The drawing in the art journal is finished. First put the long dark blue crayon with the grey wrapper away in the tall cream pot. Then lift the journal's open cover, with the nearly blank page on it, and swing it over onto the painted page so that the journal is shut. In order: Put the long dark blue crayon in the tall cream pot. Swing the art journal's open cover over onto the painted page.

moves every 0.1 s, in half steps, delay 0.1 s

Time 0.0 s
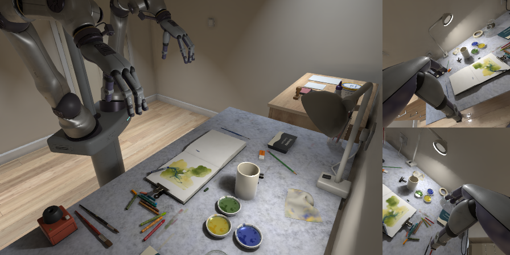C530 R457557385500600500583500444106t516488636i528615637m505616638r482616634 L482553492500600500418500557106t517512636i528385637m505384638r482384634

hold
Rm500498500
Rm500480500r501490502
Rm500458495r504459498
Rm500436476r506431479
Rm500441461r505431459
Rr503458464
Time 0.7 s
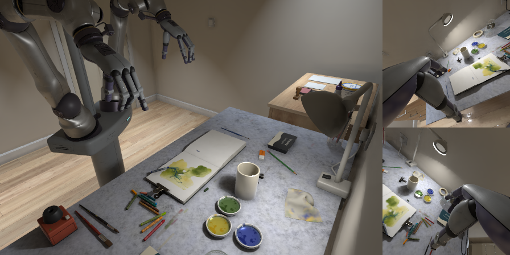C530 R457557385500600500583500444084t516488636i528615637m506561626r487561626 L482553492500600500418500557106t517512636i528385637m506384638r482384634

Rr501482473
Rr500495488
Ri500499500r500497492
R502506503501498502500t500506501i499494501
R504512510500496504500t500511501i499488501
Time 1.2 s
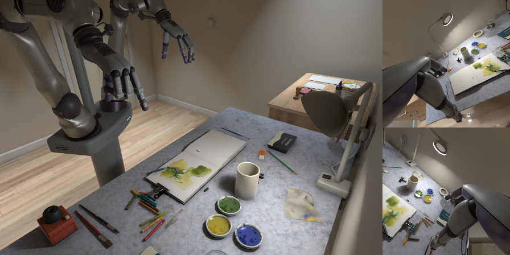C530 R457557385500600500583500444072t517488636i528614637m505537599r489531589 L482553492500600500418500557106t517512636i528385637m506384638r482384634

R507526519501490509500t500512501i499486501
R512544530501480516500t500512500i499489500
R516558537498462523500t500510499i499490497
R518566543497446528500t500510493i499490490
R519566545495436529500t500511484i499488481
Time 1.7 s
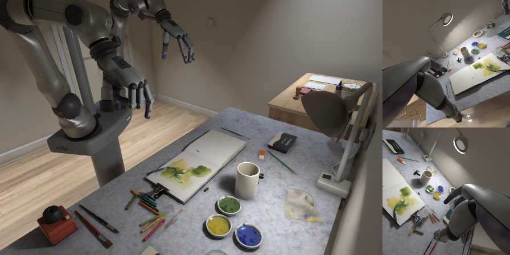C530 R459568392485599498592513464044t517506636i527595637m506537599r489531588 L482553492500600500418500557106t517512636i528385637m505384638r482384634

R519562540497432528500t500513481i499488479
R518560539499432524500t500511485i499489485
R516562540502430522500t500511490i499490493
R515560538503428519500t500510495i499491498
R516562537505428516500t500505497
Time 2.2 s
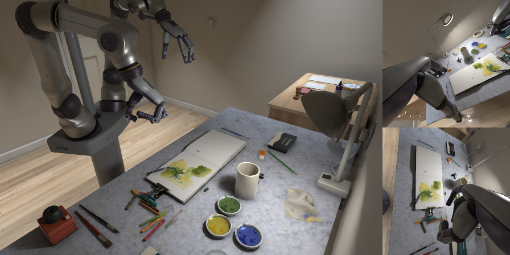C530 R463585403469593480590535525016t517525615i525577615m506537599r489531588 L482553492500600500418500557106t517512636i528385637m506384638r482384634

R514562536508430512500t500504499i500495500
R514564536511428510500t500501500i500499500
R514566536514428508500t501503499i500496498m500499498r500499498
R514566536517428504500t500501500i500499500m500500499r500500499
R513568535519428500500t500502499i500497499m500499499
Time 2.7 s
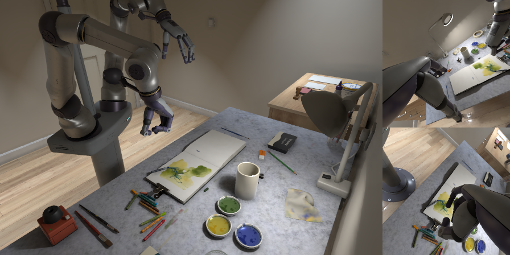C530 R468603412478593470551537578006t518531613i525570613m506536598r489530587 L482553492500600500418500557106t517512636i528385637m506384638r482384634

R513570535523430495500t500505498i500494498m500498495r500499496
R510572531526434493500t499500500i500501501m500500501r500500501
R509576532530434488500i500503501
R509582530530442488500t500497501
R509588525526456493500
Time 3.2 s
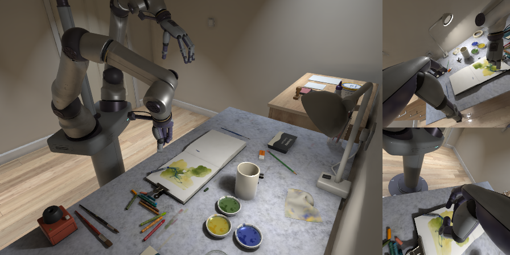C530 R471623422500599486494514599005t517532613i525570614m506536598r489530588 L482553492500600500418500557106t517512636i528385637m506384638r482384634

R507582519521474499500
R503568512512488504500
R502548506506496506500
R501532502
R500516500501500502500
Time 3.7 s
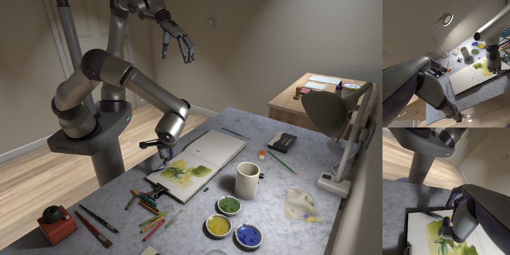C530 R473641427501600500476500597006t517531613i525571614m505536599r489530588 L482553492500600500418500557106t517512636i528385637m505384638r482384634

hold
hold
R500500500
R500506500
R502512499
R502516499
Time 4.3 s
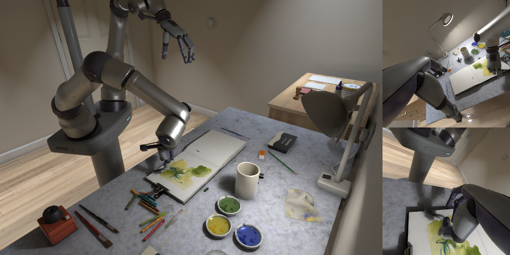C530 R473643427500600500476500597006t517531613i525571614m506536599r489530588 L482553492500600500418500557106t517512636i528385637m506384638r482384634

R502516499
R500518500
R500520500
R500518500
R500514500
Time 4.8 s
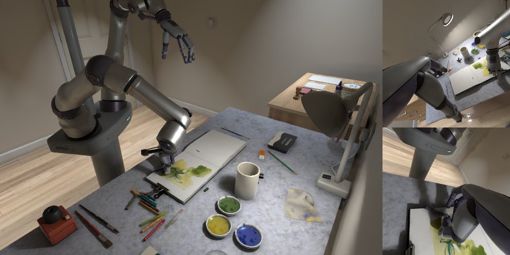C530 R473648427500600500476500597006t517531613i525571614m505536599r489530588 L482553492500600500418500557106t517512636i528385637m506384638r482384634

R500508500
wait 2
Ri500501501
Rt500502500i500499501
Rt500505500i500496501
hold
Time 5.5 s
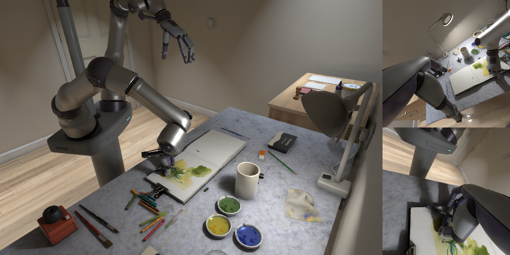C530 R473649427500600500476500597006t517531613i525571613m505536599r489530588 L482553492500600500418500557106t517512636i528385637m506384638r482384634

Ri500496501
Rt500502500i500496501
Ri500496501
Rt500502500i500496501
Rt500503500i500496501
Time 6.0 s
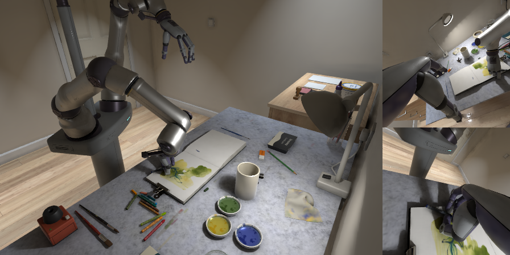C530 R473649427500600500476500597000t517537613i524564613m505536599r489530588 L482553492500600500418500557106t517512636i528385637m505384638r482384634

Rt500504500i500496501
Rt500504500i500496501
Rt500499500i500501501
R502502499500498500500t500501499i500499499m500499498r500500498
Rt501502498m500498495r500498495
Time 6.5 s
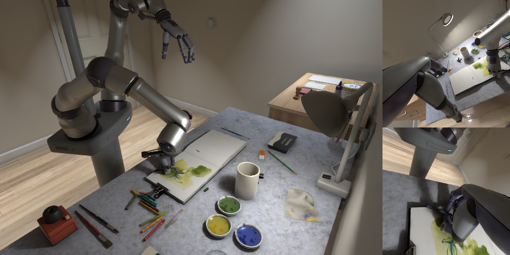C530 R473649427500600500476500597000t517539613i524559614m505536599r489530588 L482553492500600500418500557106t517512636i528385637m505384638r482384634

R500502500i500498499
Rt501503499i500497499m500498495r500499495
Rt500502499m500498495r500499495
Rm500498495r500499495
R500500500m500498495r500499495
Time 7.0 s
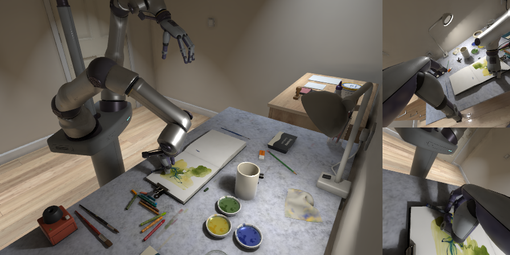C530 R473649427500600500475500597000t518540613i524559613m506534592r489529581 L482553492500600500418500557106t517512636i528385637m506384638r482384634

R500496500m500499495r500499495
R500490500499500498500
R502476499497500495500m500500496r500500497
R506462498497500492500
R512450497498500489500m500500497r500501498
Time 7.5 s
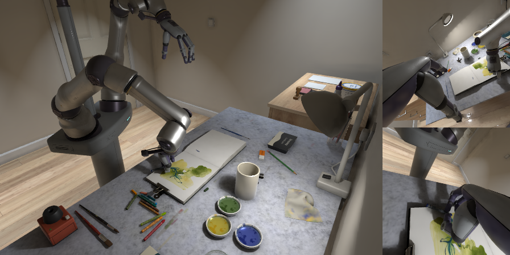C530 R473647427502600499475501597000t518540613i524559614m505532585r489527575 L482553492500600500418500557106t517512636i528385637m505384638r482384634

R522440493498502485500
R534434486498506478500
R546430480501510471500
R559430474508514464500
R571434469512518459500
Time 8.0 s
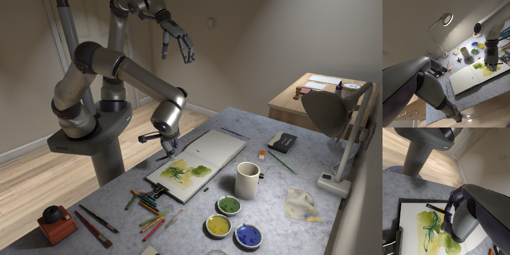C530 R482630424520598497480507598000t518541613i524559614m506532582r489528573 L482553492500600500418500557106t517512636i528385637m506384638r482384634

R577440465511520455500
R580448466511518455500
R585456462513518456500
R590462462511518458500
R593468460510518456500
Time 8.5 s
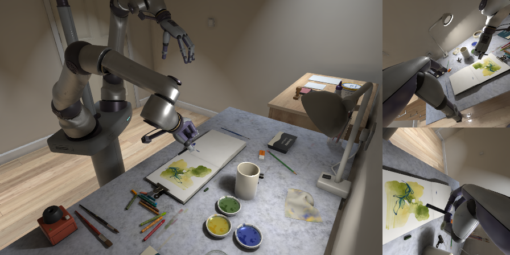C530 R504614414556583500499501600000t518541613i524559614m506532582r489528573 L482553492500600500418500557106t517512636i528385637m505384638r482384634

R593476460508518457500
R596484460506518458500
R598490461506518458500
R600496460505518459500
R597504462501518461500
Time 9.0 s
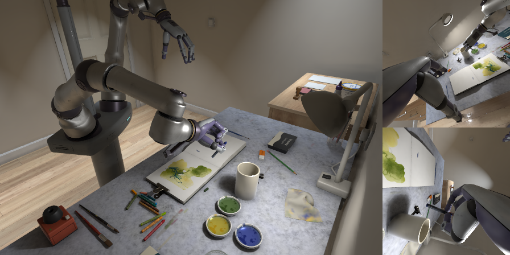C530 R531606403582556493514491599000t518541613i524559614m506532582r489528573 L482553492500600500418500557106t517512636i528385637m505384638r482384634

R584510468497516466500
R566514477496510474500
R542510485496506483500
R525510491497504492500
hold
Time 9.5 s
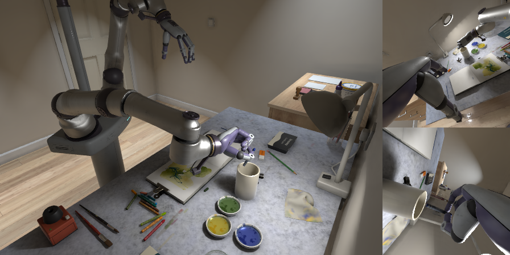C530 R551607395593534483522487597000t518541613i524559614m506532582r489528573 L482553492500600500418500557106t517512636i528385637m506384638r482384634

R506504501499502498500
hold
hold
R498506501
R500514500
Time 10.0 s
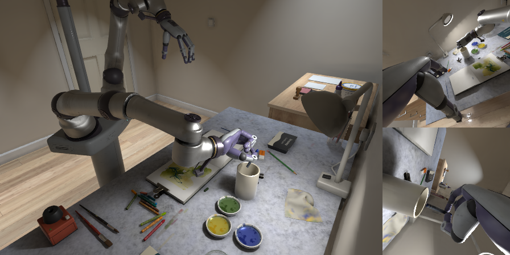C530 R553607394593532481524488596000t518541613i524559614m506532582r489528573 L482553492500600500418500557106t517512636i528385637m505384638r482384634

R499522498501500502500
R497528499502500503500
R498530501503500505500
R498528501
R497526499500500504500
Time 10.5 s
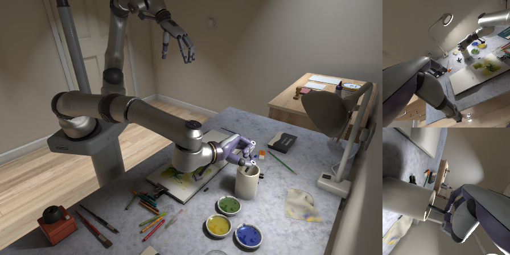C530 R552613394592534482524487596000t518541613i524559614m506532582r489528573 L482553492500600500418500557106t517512636i528385637m506384638r482384634

R497524499500500504500
R500518500
R500510500501500502500
hold
hold
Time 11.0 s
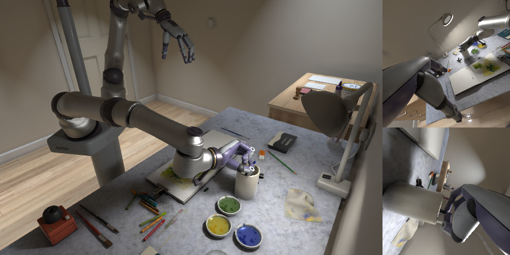C530 R552619394591537482524487596000t518541613i524559614m505532582r489528573 L482553492500600500418500557106t517512636i528385637m506384638r482384634

Ri500498499m500500499r500500499
R500500500t500500503i500503507m500500501
Rt501487516i501520522m500501505r500500502
Rt496467524i503542525m500503510r500501508
Rt498454519i504550515m500503510r500502510
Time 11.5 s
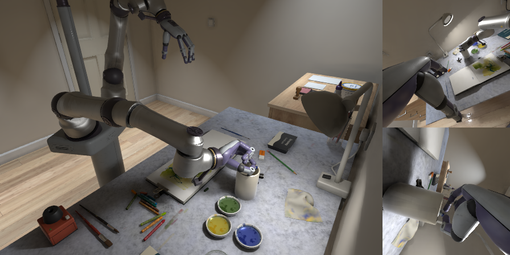C530 R552619394591537482524487596001t518534623i524570629m506532585r489528573 L482553492500600500418500557106t517512636i528385637m506384638r482384634

Rt499464508m500503510r500502510
Rm500502508r500502509
Rt501491498
Ri500502499
Rt500496499
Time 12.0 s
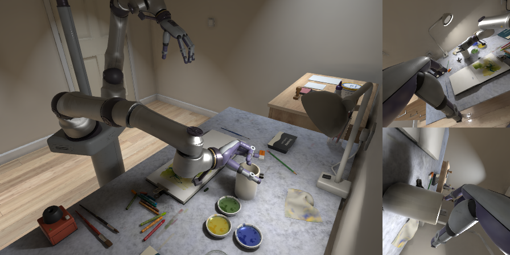C530 R552619394591537482524487596068t517490637i528613638m505536598r489531587 L482553492500600500418500557106t517512636i528385637m506384638r482384634

Lm500506501r500502500
Lm500532498r502517502
Lm500560483r505553493
Li500501500m500565468r506574470
Lm500547463r505562461
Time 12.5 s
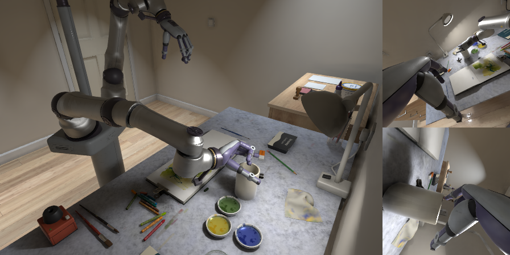C530 R552619394591537482524487596072t517487636i528615637m506536599r489531588 L482553492500600500418500557088t516512636i528385637m506430631r486419634

Lr502534463
hold
Lr500504489
Lt500498501i499506501
L507506500501500502500t500492501i499511501
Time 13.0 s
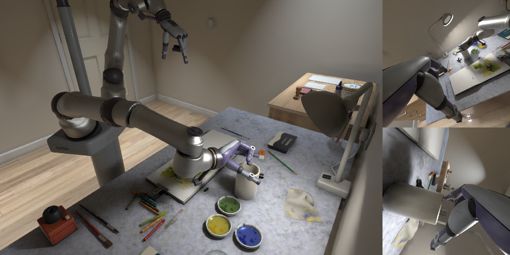C530 R552619394591537482524487596072t517487636i528615637m505536599r489531588 L482553492500600500418500557071t517512636i528386637m505463599r489469590

L517516501502498503500t500489501i499514501
L533532500505500504500t500488501i499512500
R500498500 L547546499507504507500i499511500
R496490500 L558560498509518513500i499510500
R489480502 L563570495507532515500t500497498i499511500
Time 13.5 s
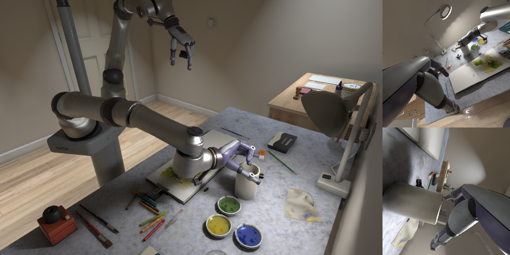C530 R552618395591537482524487596072t517487636i528615637m505536599r489531588 L490561492495600505419493558047t517498638i526405638m506463599r489469588

R474464504502498503500 L562570494503544512500t500492499i499511500
R458452508505496508500 L553564494499548510500t500490500i499511500
R430446516511496514500 L547560496492552505500t500489500i500506500
R406450524516496521500 L546560497487554501500t500489500i500504500
R392458528518498524500 L542558499482554497500t500490500
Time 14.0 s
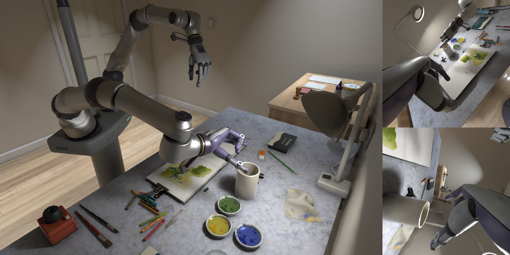C530 R539607397589544486524483596072t517487636i528615637m506536599r489531588 L505579491488599508452488587029t517487637i525420638m505463599r489469588

R389472530519500526500 L540560500478554495500t500499500i500504499
R386484533520502528500 L538558504472552489500t501489498i499515496m500502496r500501496
R387496532521502529500 L538558507469550484500t500497500i500499500m500500499r500501500
R387506532523504528500 L535560511467546481500t500493499i500503499m500500499r500500499
R389516530523506528500 L534562512463542479500t499501501i501492502m500499502r500499502
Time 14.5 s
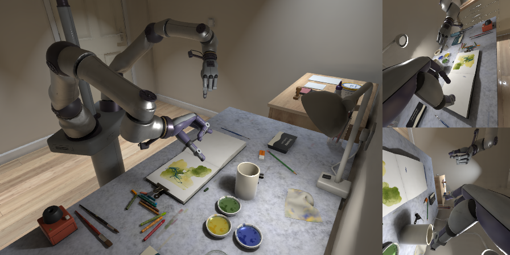C530 R509603406575565494531472591072t517487636i528615637m505536599r489531588 L516594490497599487499513599014t517476636i524427637m505464597r489470587

R391526529522506531500 L530564514459538476500
R396536526522506531500 L531568516457534473500r500500501
R400548526523508533500 L530574517455528470500i500498500
R407562521524510534500 L527580516454522468500
R423572516524510530500 L525588513459512474500
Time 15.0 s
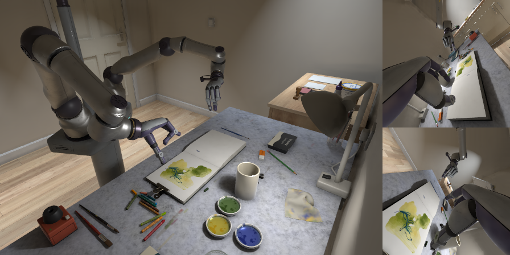C530 R479613415555583505546465581072t517487636i528615637m505536599r489531588 L525612492511585449536545582018t516477637i525421638m506463599r489469588

R439576513522508527500 L523592509468504483500
R459570507517504523500 L518582505480500491500
R476560503512502516500 L509564504
R488542500508502509500 L504540500498498501500
R496526500503502505500 L503526501
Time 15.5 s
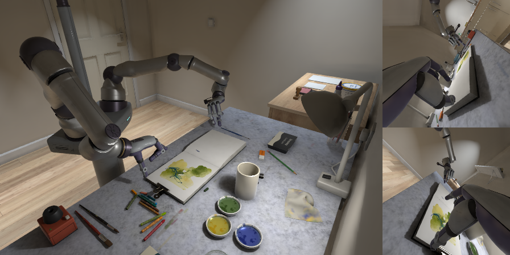C530 R466631417539591516558462572072t517487636i528615637m506536599r489531588 L530632493518571432544556570018t516477637i525421638m506463599r489469588

L500512500501500502500
R499502498501500502500 L500504500
hold
hold
R500510500 L499508498
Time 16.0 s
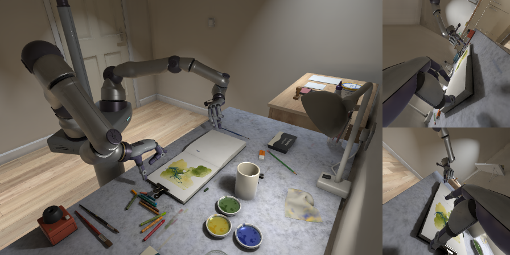C530 R466633417537591517559462572072t517487636i528615637m505536599r489531588 L530635493517571432543556570018t516477637i525421638m505463599r489469588

R500522500 L499518498
R502528499 L499524498
R502528499 L498524501
R500524500 L498522501
R501520502 L499518498
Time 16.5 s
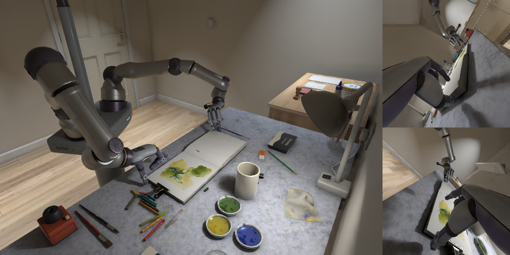C530 R466639417537591517559462572072t517487636i528615637m506536599r489531588 L530640493517572432543556570018t516477637i525421638m505463599r489469588

R502512503 L497510495
R507508507 L495506492
R510504512 L491502489
R512504516 L489502486
R512504516t501503501 L488502484
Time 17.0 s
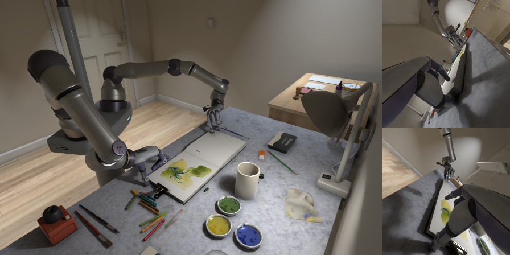C530 R467642419537592517559463572074t516485635i528615637m505536599r489531588 L528642491517572432543556570018t516476637i525421638m505463599r489469588

R512502516t501504501 L488502484
R511502514t501505502 L488502484t503499499
R510502515t501508503 L488504484t504496499
Lt506493499
Rt502515505 L494506490t507490500
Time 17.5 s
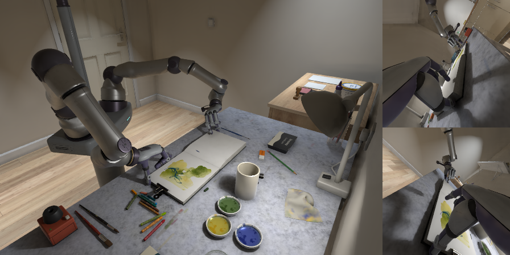C530 R470642422536592516559464572082t515477631i528615637m506536599r489531588 L526641489518572433544555571026t512484636i525421638m506463599r489469588

Rt503518506 Lt508488500
Lt509487500
Rt503519507 Lt510485499
Rt503520507 Lt510484499
Lt511483499
Rt503518507 L492500491t511482498
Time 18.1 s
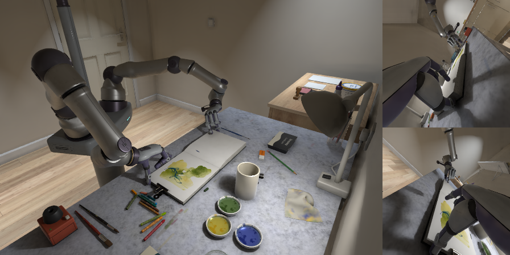C530 R469642421536592516559464572081t515478631i528615637m505536599r489531588 L527641489519572433544555571025t513484637i525421638m506463599r489469588

R505502508t503516506 L492494491t511481498
Rt502514506 L491492489498502501500t511479498
R505502508t502512505 L491486489502502499500t510478497
Rt501511505 L490476488505502497500t509476496
R504502507t501509504 L489468486508502495500t508474496
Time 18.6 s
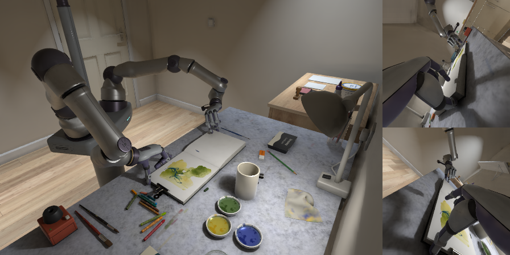C530 R469642421536592516559464572081t516479631i528615637m506536599r489531588 L527640489520573434544553572026t518484638i525421638m506463599r489469588

Rt501508504 L488456484513502491500t507473495
R502502506t501508504 L485448481518502491500t506472495
R500500504t501508504 L481438474523502488500t505473494
R500500504 L478430469529502486500t504474494
R501500502t502509504 L473424461533502484500t503476494
